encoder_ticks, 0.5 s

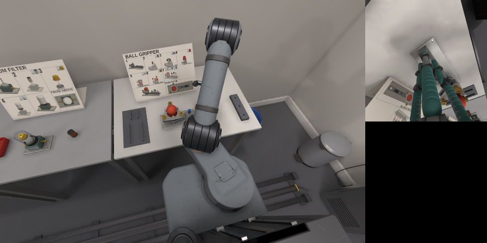R joints -17 45 46 111 -6 26 48, 524 -121 81, 1 0 -100, -99 -13 -1, 33. Torso joints 824. Camera 6 153 843, 51 -12 -85, -23 -97 0
1854,2562,2570,3311,1974,2348,2591,33,824

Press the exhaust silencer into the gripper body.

1866,2549,2496,3317,1953,2427,2571,33,824
